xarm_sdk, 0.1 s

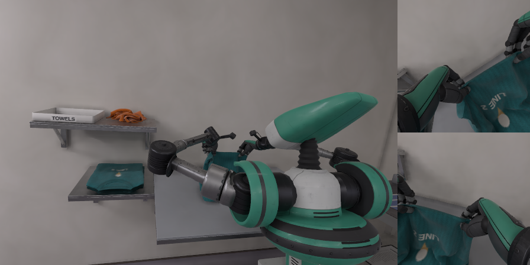R 621 -7 1020, 32 46 -83, 95 -11 30, 3, tips 11 43 122, 19 58 126, 4 62 127, -12 57 120, -28 54 109. L 622 151 1021, 33 -20 -92, -93 11 -36, 0, tips 23 -46 122, 15 -60 126, 4 -53 124, -12 -49 122, -28 -52 109. Base. Camera -476 514 1354, 95 -24 -19, -22 -97 9
right.set_servo_cartesian([620.5, -7.4, 1020.3, 160.4, -27.9, 92.6])
right.set_gripper_position(22)
right.move_thumb(11.0, 42.9, 122.4)
right.move_index(19.4, 58.4, 125.8)
right.move_middle(3.7, 62.4, 126.5)
right.move_ring(-12.4, 57.0, 120.2)
right.move_little(-27.5, 54.2, 109.2)
left.set_servo_cartesian([621.7, 150.6, 1021.0, -158.9, -8.6, -100.1])
left.set_gripper_position(0)
left.move_thumb(23.2, -46.2, 121.8)
left.move_index(15.4, -60.4, 126.1)
left.move_middle(3.5, -53.3, 124.5)
left.move_ring(-12.3, -49.3, 121.6)
left.move_little(-27.9, -51.6, 109.5)
base.move(0.0, 0.0, 0.0)

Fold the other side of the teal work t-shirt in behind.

right.set_servo_cartesian([632.2, -7.6, 1008.8, 159.9, -27.3, 92.8])
right.set_gripper_position(0)
right.move_thumb(19.4, 70.6, 108.5)
right.move_index(20.2, 39.3, 117.6)
right.move_middle(4.5, 49.6, 121.0)
right.move_ring(-11.7, 56.5, 120.6)
left.set_servo_cartesian([633.3, 150.5, 1009.5, -158.8, -8.6, -100.0])
left.move_thumb(19.8, -70.7, 108.0)
left.move_index(19.2, -37.5, 116.7)
left.move_middle(4.4, -46.1, 120.6)
left.move_little(-27.8, -52.4, 109.5)
